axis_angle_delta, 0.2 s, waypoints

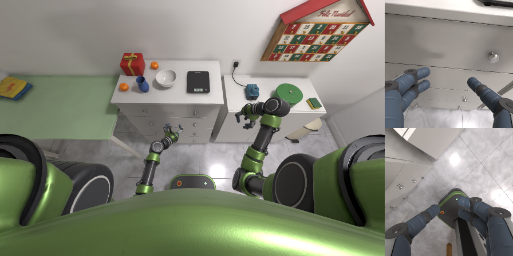R 444 -291 1022, 0 0 -100, -65 -76 0, 29, tips 0 -24 145, 12 22 146, -12 22 147. L 494 128 884, 88 -1 -47, -1 -100 0, 60, tips 0 39 146, 12 -38 146, -12 -38 147. Base. Head 0 64. Camera 94 0 1683, 43 0 -90, 0 -100 0

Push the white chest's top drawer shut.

right position: 0.0 0.0 0.0; rotation: -0.66 -0.11 0.74 0.4; gripper: 2.8; thumb: 0.0 0.0 0.0; index: 0.0 0.0 0.0; middle: 0.0 0.0 0.0
left position: -4.7 1.1 1.9; rotation: -0.01 1.00 -0.01 3.9; gripper: 6.1; thumb: 0.0 0.0 0.0; index: 0.0 0.0 0.0; middle: 0.0 0.0 0.0
base: 0.0 -0.1 0.0
